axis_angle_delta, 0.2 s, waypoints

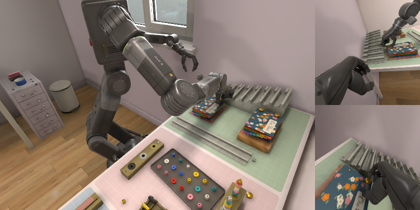R 486 -232 38, 5 3 -100, 88 47 6, 7, tips 17 31 106, 18 62 108, 7 45 62, -10 42 56, -22 42 51. L 432 55 113, -6 -37 -93, -80 58 -18, 31, tips 15 -24 124, 21 -70 125, 4 -69 125, -12 -70 122, -28 -72 109. Base. Camera -50 -902 644, 20 77 -60, 95 -30 -7

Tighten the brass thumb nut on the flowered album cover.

right position: 0.0 0.0 0.0; rotation: 0.00 0.03 -1.00 17.0; gripper: 0.0; thumb: 0.1 0.4 -0.3; index: 0.1 -0.6 -0.3; middle: 0.0 0.0 0.0; ring: 0.0 -0.1 0.1; little: 0.1 -0.1 0.1
left position: 0.0 0.0 0.0; rotation: 0.11 0.77 0.63 0.3; index: 0.0 0.0 0.0; middle: 0.0 0.0 0.0; ring: 0.0 0.0 0.0; little: 0.0 0.0 0.0
base: 0.0 0.1 0.0
